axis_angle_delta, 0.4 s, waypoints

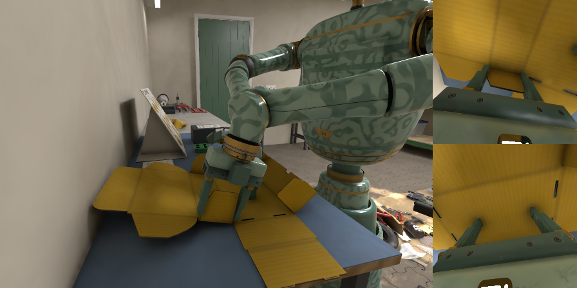R 500 43 15, 0 0 -100, -20 -98 0, 103. L 628 151 34, 31 -7 -95, -92 22 -31, 66. Base. Camera 793 491 278, -41 -87 -27, -90 43 -1

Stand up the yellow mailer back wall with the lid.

right position: -0.1 -0.1 -0.9; rotation: -0.63 0.77 -0.04 0.1; gripper: 10.3
left position: -1.2 0.4 0.5; rotation: -0.27 -0.96 -0.02 18.3; gripper: 6.1
base: 0.0 0.0 0.0
